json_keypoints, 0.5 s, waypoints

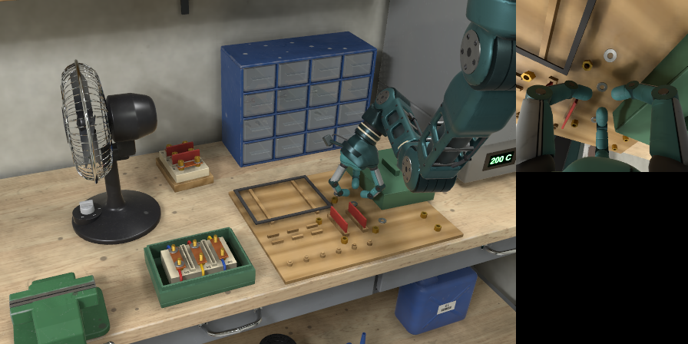R 394 -277 41, -1 0 -100, -56 -83 0, 32, tips 0 -25 136, 21 12 136, -21 12 136. Base. Camera -69 836 833, 48 -70 -53, -82 -57 2
{"arm": {"points": [394.4, -277.5, 161.5, 408.1, -255.9, 41.4, 379.1, -298.8, 41.5], "thumb": [0.0, -24.6, 136.3], "index": [20.9, 12.1, 136.4], "middle": [-20.5, 11.9, 136.0]}, "base": [0.0, 0.0, 0.000]}

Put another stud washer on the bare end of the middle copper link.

{"arm": {"points": [393.9, -276.3, 127.0, 407.8, -254.3, 7.0, 378.6, -298.1, 7.1], "thumb": [0.0, -24.8, 136.8], "index": [20.9, 12.7, 136.5], "middle": [-20.5, 12.4, 136.2]}, "base": [-0.1, 0.0, 0.000]}
